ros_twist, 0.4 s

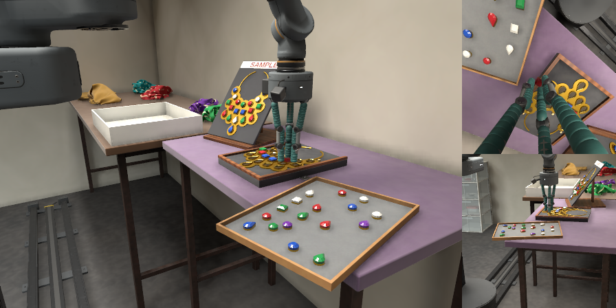R 598 -25 70, -2 0 -100, -98 22 2, 19. Camera 98 -652 325, 46 84 -30, 87 -49 -3

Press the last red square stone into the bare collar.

twist: {linear: {x: 0.075, y: 0.137, z: -0.011}, angular: {x: 0.00, y: -0.01, z: -0.11}}
gripper: {position: 0.014}
